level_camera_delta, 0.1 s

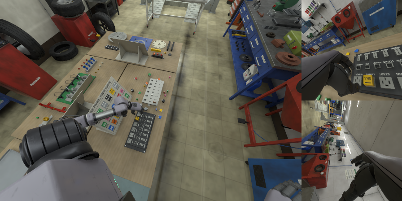R 507 493 -139, 95 30 -3, 19 -52 84, 96, tips 15 -12 123, 26 105 124, 5 106 125, -16 106 122, -40 102 103. L -113 819 330, -3 100 -5, -97 -4 -25, 40, tips 15 -19 124, 23 -74 125, 5 -74 125, -11 -40 66, -27 -37 59. Base. Camera 1763, 0 87 49, 100 0 0

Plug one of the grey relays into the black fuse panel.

R500500500r500500500 L503502511500481501501t500500500i500500500m500499500r500500499l500500500
